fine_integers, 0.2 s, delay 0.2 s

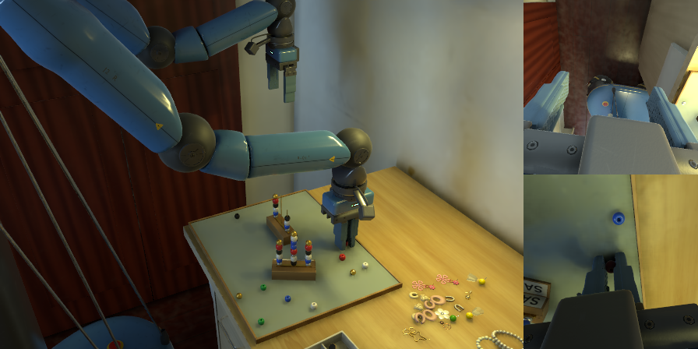R 599 -234 22, 0 0 -100, 100 5 0, 13. L 645 204 197, 0 0 -100, 0 -100 0, 94. Base. Camera 141 -957 695, 30 80 -51, 93 -37 -3
59921,-23351,2246,-21669,-22726,14,1251,64526,20379,19652,-31415,-5,10,9400,0,0,0

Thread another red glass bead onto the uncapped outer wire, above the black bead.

57252,-21627,6325,-21673,-22712,31,950,64521,20379,19654,-31416,-5,5,9400,-5,0,0
